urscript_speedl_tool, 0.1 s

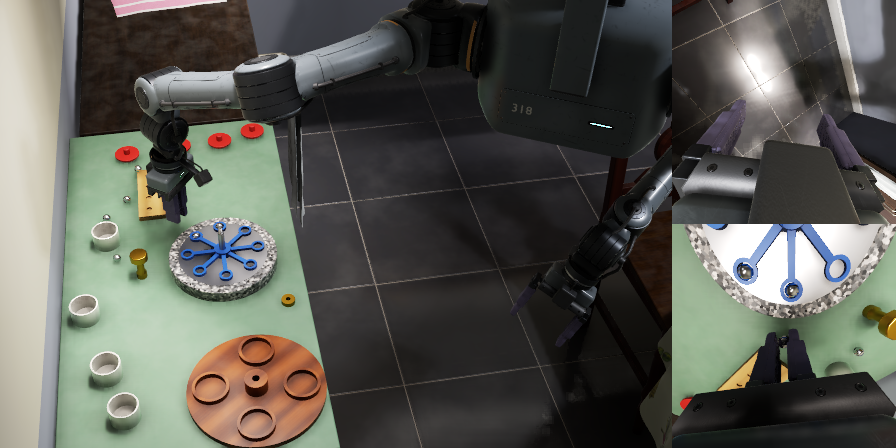R -313 1272 1415, 0 100 0, -43 0 -90, 14. L 396 1404 1242, -45 89 -12, -82 -35 46, 94. Base. Camera 2193, 0 68 74, 100 0 0

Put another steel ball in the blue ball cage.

speedl(in_tool([0.153, 0.158, -0.021, 0.00, 0.00, 0.00]), a=5) # right
rq_move(230) # right
speedl(in_tool([0.000, 0.000, 0.000, 0.00, 0.00, 0.00]), a=5) # left
rq_move(0) # left
set_base([0.000, 0.000, 0.00])
